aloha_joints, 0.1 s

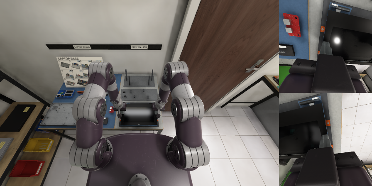R joints -6 53 14 112 -80 -4 86, 383 -138 35, 0 7 -100, 0 -100 -7, 0. L joints -5 51 18 111 -92 -4 97, 383 145 39, 0 -7 -100, -1 -100 7, 0. Torso joints 785. Base. Head 0 55. Camera 15 0 847, 57 0 -82, 0 -100 0
[-0.089, 0.882, 0.311, 1.935, -1.611, -0.070, 1.692, 0.00, -0.112, 0.928, 0.250, 1.962, -1.391, -0.067, 1.500, 0.00, 0.785, 0.000, 0.000, 0.000, -0.001, 0.959]

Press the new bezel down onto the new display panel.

[-0.090, 0.866, 0.350, 1.914, -1.597, -0.069, 1.679, 0.00, -0.109, 0.873, 0.359, 1.906, -1.350, -0.071, 1.457, 0.00, 0.785, 0.000, 0.000, 0.000, -0.001, 0.959]
